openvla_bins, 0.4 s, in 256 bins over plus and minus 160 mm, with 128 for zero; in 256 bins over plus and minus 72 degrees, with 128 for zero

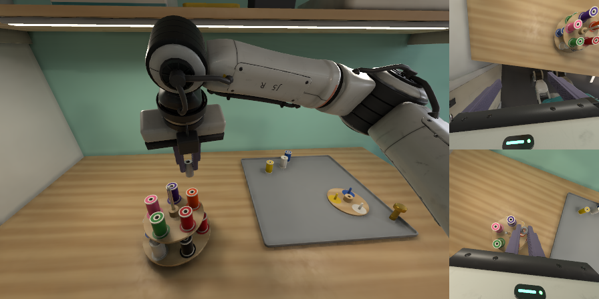R -86 37 403, -13 54 83, 96 -15 25, 18. L -355 102 175, 0 87 50, 94 -17 29, 128. Base. Head -20 30. Camera 473, 0 -87 -50

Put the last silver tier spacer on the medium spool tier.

103 136 118 128 128 128 24 128 128 128 128 128 128 255 128 128 128 128 128
